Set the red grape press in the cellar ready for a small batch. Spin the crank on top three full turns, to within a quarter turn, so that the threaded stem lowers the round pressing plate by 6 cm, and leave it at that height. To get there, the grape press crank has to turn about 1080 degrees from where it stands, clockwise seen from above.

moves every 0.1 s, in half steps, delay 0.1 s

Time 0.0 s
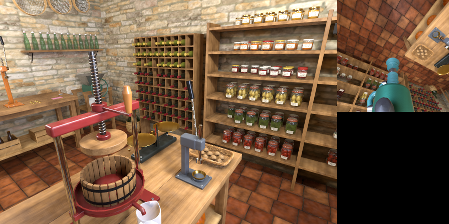C519 R644508417500600500401500486040e648470394

hold
R481502493504500507500
R453504482512502516500
R422506469519504526500
R397506460522506536500
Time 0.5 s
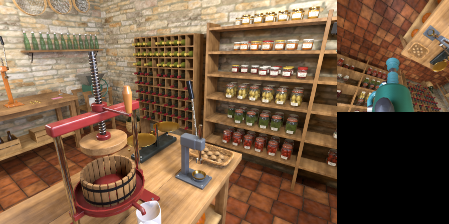C519 R635509414490599507401491487040e645471388

R381508457522508543500
R377508459519510545500
R376510460513510546500
R378510463508510547500
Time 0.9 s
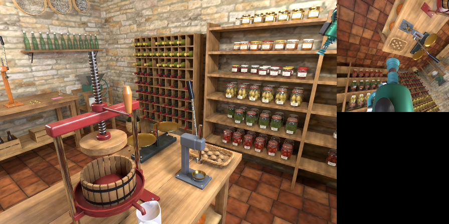C519 R611511405463590521407464491040e635477373

R374510465504512547500
R374510468501512547500
R373512471496510547500
R377512473492510547500
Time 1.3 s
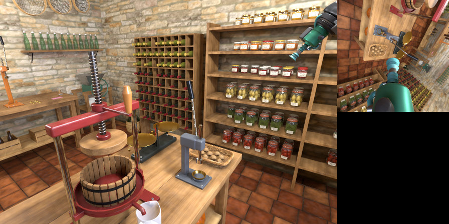C519 R585513398438574526423436497040e623486364

R375512474488512548500
R376512476485512547500
R376514479481512545500
R372516481477512545500
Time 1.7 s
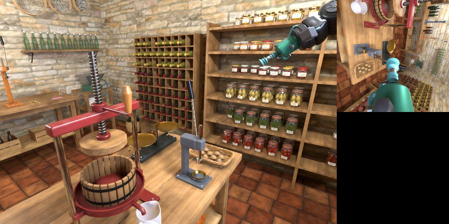C519 R559515393419553525448415511040e609498360

R372516484474512545500
R376518486471512544500
R375518489467514545500
R372520491464514544500
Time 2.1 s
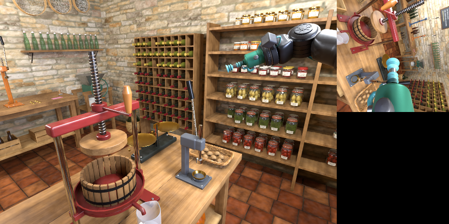C519 R533519390408530525479408534040e590510358

R376522495463514542500
R377524499460514542500
R376526502456516542500
R377526504454516540500
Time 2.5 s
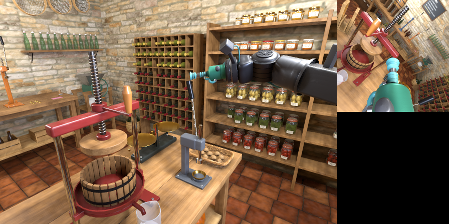C519 R507524390405510529509420559040e568523356

R379528507452518540500
R383532512449518539500
R396530515453518534500
R409530517456516532500
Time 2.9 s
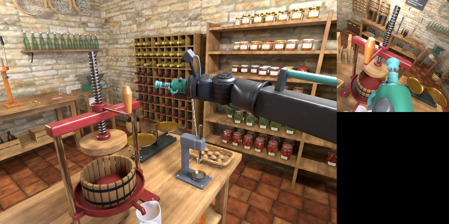C519 R483530392408497540536451579040e544534355

R430522516464514525500
R446520515472512520500
R468512509483508511500
hold
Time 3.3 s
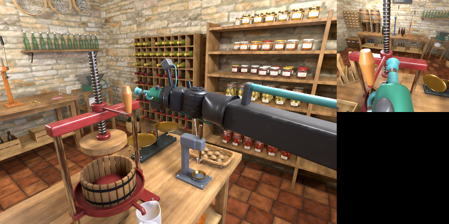C519 R471534395413493548548474584040e531540354

hold
hold
hold
R496496482501500502500
R492494460
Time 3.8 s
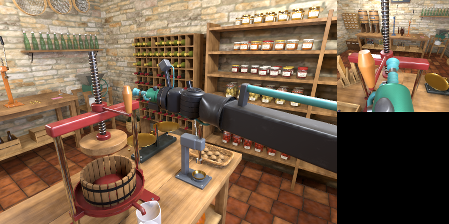C519 R471534395413493548549475584040e531540353

R480496446
R469500444500498500500
R451504441
R436506436500498500500
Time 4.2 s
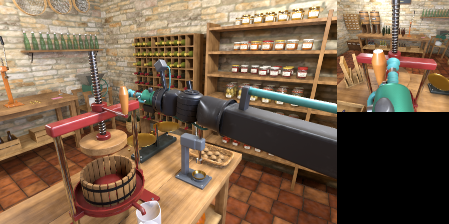C519 R467534384413492548548475584040e526540343

R420508439
R412508449497500499500
R403512462497502499500
R399518471497504499500
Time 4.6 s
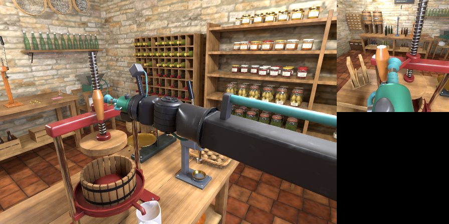C519 R450535373412493548548476584040e510541334

R394522486499506498500
R396524499499506498500
R399524516497508499500
R409524528496508498500
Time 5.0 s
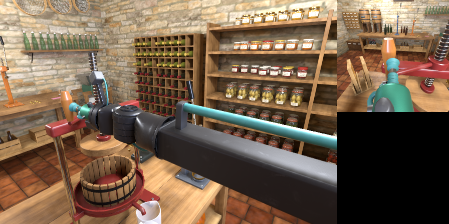C519 R429540370414494551551476583040e488544332

R438526541498508497500
R472528550498508497500
R514526564499506498500
R543520572499504498500
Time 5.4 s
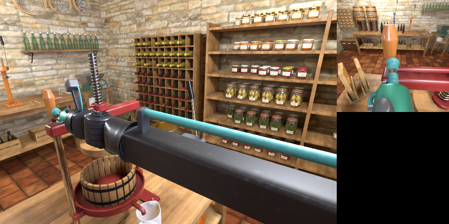C519 R418545379417496556555477580040e480548340

R554514575500506500500
R548510574500508500500
R535506568500508500500
R522504557500506500500
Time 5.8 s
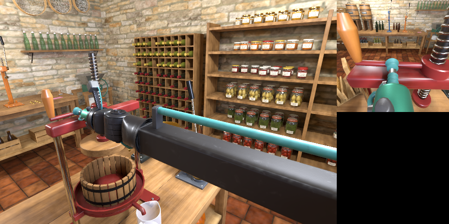C519 R428548394420497560559476578040e487550351

R508502535
R506500513
R520500487500492500500
R541500472500482500500
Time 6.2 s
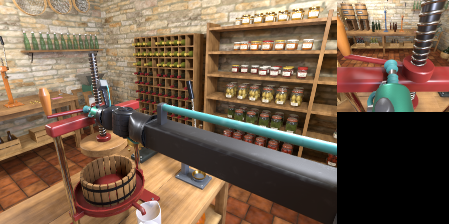C519 R430548399421497561560476577040e490550354

R560500479500476500500
R566500499502474499500
R556502529502474499500
R546502547500472500500
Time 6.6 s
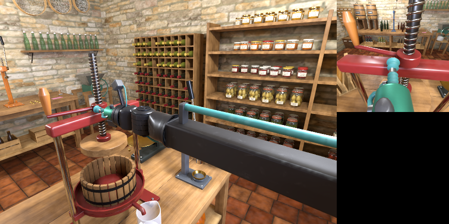C519 R442548397412497547546476585040e505550360

R522502543500472500500
R500502533502472499500
R485502521502476499500
R481500512500482500500
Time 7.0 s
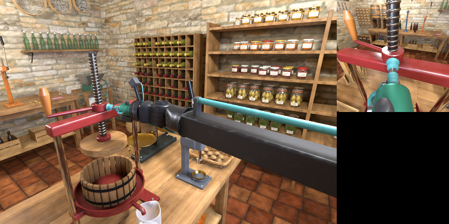C519 R445549405404497529529475592040e509551374

hold
R496498500500496500500
hold
hold
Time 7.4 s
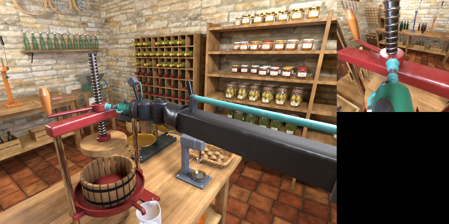C519 R443549406403497523523475594040e508551377

R498500501499500498460
R497500499499502498500
R500500496500508500500
R500500493500518500500
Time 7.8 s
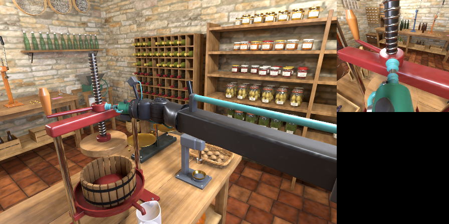C519 R443549406403498524524475594040e508550376

R498500489498528501500
R494500487498534501500
R492500486498538501500
R492500486500538500500
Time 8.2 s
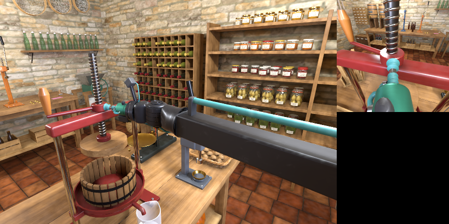C519 R443549404410498543542476587000e504550365

R489500486500540500500
R487500487500540500500
R485500488498540501500
R484500489498538501500
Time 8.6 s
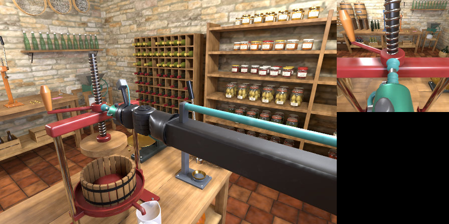C519 R442549403425497566565476572000e496551353

R482500490498538501500
R480500491499538503500
R480500491499538503500
R480500494499536503500
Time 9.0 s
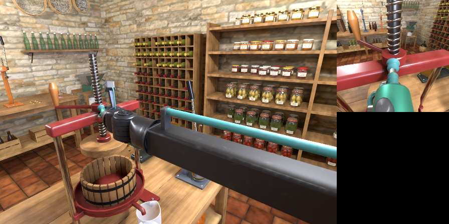C519 R440549401446498584582477552000e485550345

R483500496500522500500
hold
hold
R494500499
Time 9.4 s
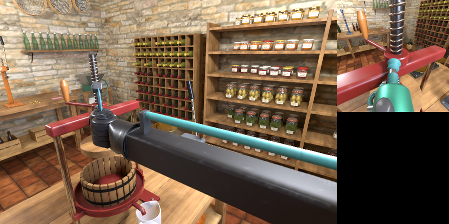C519 R438549401458498591589477541000e479550342

R496500498501496502530
R505500492501482502500
R514500489500464500500
R525500491502450499500
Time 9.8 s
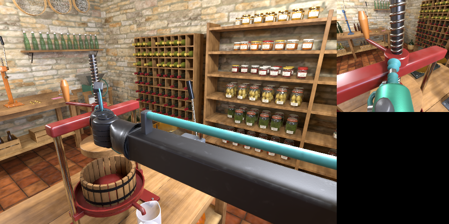C519 R439549400451498587585478547040e485550344

R529498501502442499500
R526500515502436499500
R521500522502434499500
R516500525502436499500
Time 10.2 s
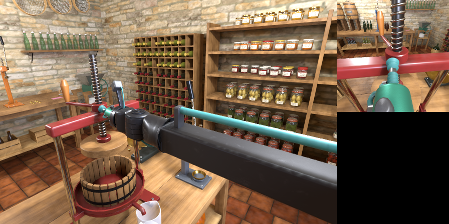C519 R443549400420497561559476577040e503551358

R507500526502438499500
R495500522500452500500
R485500514500466500500
R487500506500482500500
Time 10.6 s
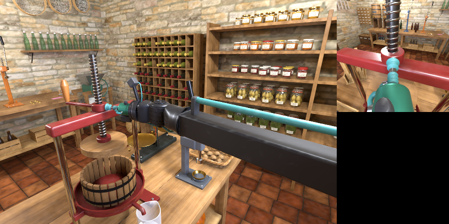C519 R444549405404498527527476593040e508550376

hold
hold
R498500501
R498500501500500500460
hold
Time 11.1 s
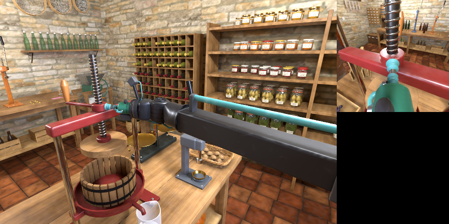C519 R443549406402498522522475594040e508550377

hold
R499500498500508500500
R500500496500518500500
R498500489500528500500
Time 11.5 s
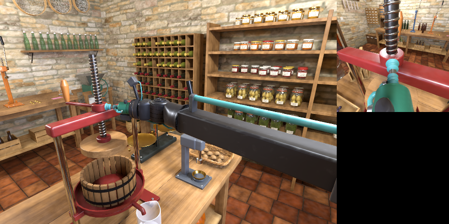C519 R443549406404498527527476593000e508550375

R496500486500536500500
R494500483500540500500
R494500483498540501500
R491500482498540501500
